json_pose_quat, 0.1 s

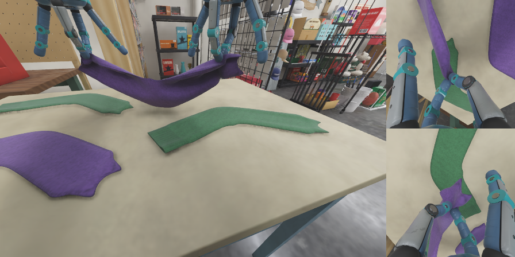R 454 -54 260, 1 0 -100, -77 64 -1, 0, tips 0 -6 124, 76 0 122, 0 7 124, -76 0 122. L 504 244 261, 0 0 -100, -96 -30 0, 0, tips 0 5 124, 80 0 120, 0 -8 124, -82 0 119. Base. Head 0 34. Camera 166 0 283, 82 0 -57, 0 -100 0
{"right": {"position": [0.454, -0.054, 0.260], "rotation": [0.002, -0.422, 0.907, -0.002], "gripper": 0.000, "thumb": [0.000, -0.006, 0.124], "index": [0.076, 0.000, 0.122], "middle": [0.000, 0.007, 0.124], "ring": [-0.076, 0.000, 0.122]}, "left": {"position": [0.504, 0.244, 0.261], "rotation": [0.000, 0.805, -0.594, 0.001], "gripper": 0.000, "thumb": [0.000, 0.005, 0.124], "index": [0.080, 0.000, 0.120], "middle": [0.000, -0.008, 0.124], "ring": [-0.082, 0.000, 0.119]}, "base": [0.000, 0.000, 0.000], "head": [0.001, 0.601]}

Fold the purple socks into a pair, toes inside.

{"right": {"position": [0.419, -0.018, 0.262], "rotation": [-0.001, -0.394, 0.919, 0.004], "thumb": [0.000, 0.011, 0.114], "index": [0.075, 0.000, 0.122], "middle": [0.000, -0.015, 0.109], "ring": [-0.075, 0.000, 0.122]}, "left": {"position": [0.487, 0.277, 0.261], "rotation": [0.003, 0.786, -0.618, -0.002], "thumb": [0.000, -0.011, 0.115], "index": [0.084, 0.000, 0.118], "middle": [0.000, 0.015, 0.110], "ring": [-0.085, 0.000, 0.117]}}
